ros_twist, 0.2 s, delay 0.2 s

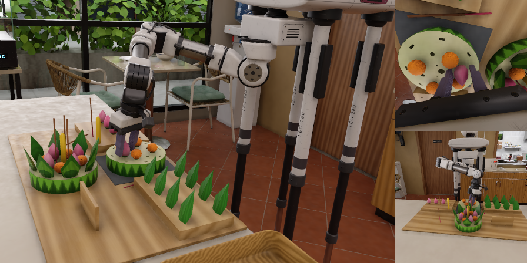R 723 53 74, 7 -19 -98, 93 36 0, 36. Base. Camera 1108 1036 517, -50 -79 -34, -85 52 6

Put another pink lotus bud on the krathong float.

twist: {linear: {x: -0.024, y: -0.135, z: 0.114}, angular: {x: 0.00, y: -0.01, z: 0.17}}
gripper: {position: 0.042}
cmd_vel: {linear: {x: 0.000, y: 0.000}, angular: {z: 0.00}}
